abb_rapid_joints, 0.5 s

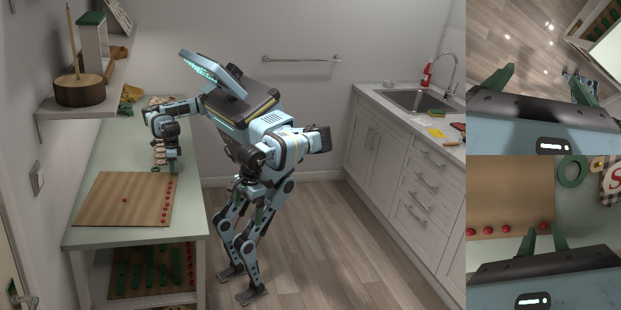R joints 104 28 -79 119 82 -100 112, 401 -79 41, 1 -1 -100, -39 -92 1, 32. L joints 17 114 12 85 114 -92 0, 428 579 214, 0 0 -100, 0 -100 0, 110. Torso joints 395. Base. Camera 1058 1417 977, -49 -73 -47, -84 54 4
T_ROB_R: MoveAbsJ [104.4,27.8,-79.1,119.0,81.5,-100.1,112.4], vmax, fine, tool0;
T_ROB_R: g_MoveTo 31.7;
T_ROB_L: MoveAbsJ [16.9,114.1,11.7,85.2,113.6,-91.9,0.5], vmax, fine, tool0;
T_ROB_L: g_MoveTo 110.0;
Set_torso [395.4];
Set_base [0.0,0.0,0.0];

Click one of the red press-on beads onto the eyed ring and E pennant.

T_ROB_R: MoveAbsJ [102.7,28.0,-80.4,119.0,79.1,-98.9,112.1], vmax, fine, tool0;
Set_base [0.1,0.1,0.0];
